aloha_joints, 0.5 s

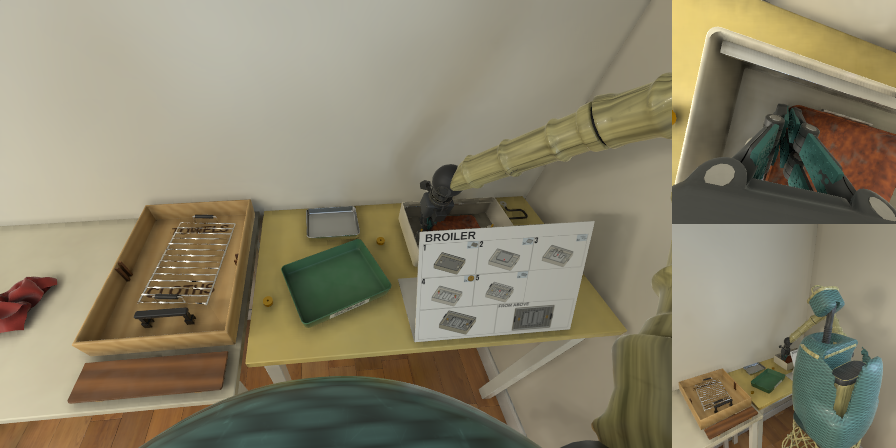R joints 118 39 24 102 91 33 55, 776 -353 50, 24 -2 -97, 1 -100 2, 3. Torso joints 776. Base. Head -4 47. Camera 130 -7 764, 68 -5 -73, -7 -100 0
[2.056, 0.679, 0.416, 1.773, 1.583, 0.576, 0.961, 0.02, 0.776, 0.000, 0.000, 0.000, -0.068, 0.821]

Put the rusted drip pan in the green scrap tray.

[2.116, 0.643, 0.400, 1.802, 1.573, 0.647, 0.995, 0.00, 0.776, 0.000, 0.000, 0.000, -0.068, 0.823]
